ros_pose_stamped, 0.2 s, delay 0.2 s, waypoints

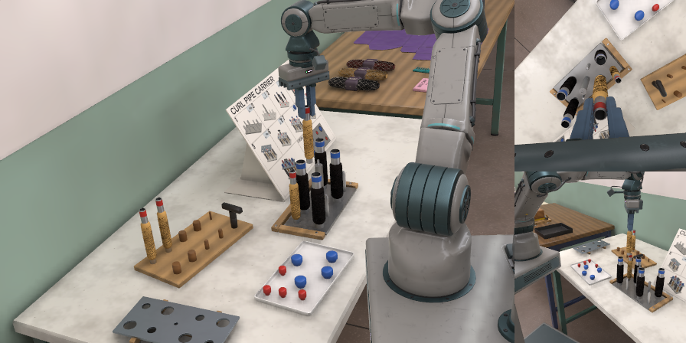R 294 -446 312, 0 0 -100, 83 55 0, 15. Base. Camera 194 993 906, 14 -88 -46, -99 -11 -10
pose: {position: {x: 0.2936, y: -0.4458, z: 0.3118}, orientation: {x: 0.474, y: 0.881, z: 0.002, w: 0.000}}
gripper: {position: 0.0151}
base: {forward: 0.0000, left: 0.0000, turn_left: 0.000}

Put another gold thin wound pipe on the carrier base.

pose: {position: {x: 0.2599, y: -0.4641, z: 0.2340}, orientation: {x: 0.480, y: 0.877, z: 0.000, w: 0.001}}
gripper: {position: 0.0112}
base: {forward: 0.0001, left: 0.0000, turn_left: -0.001}
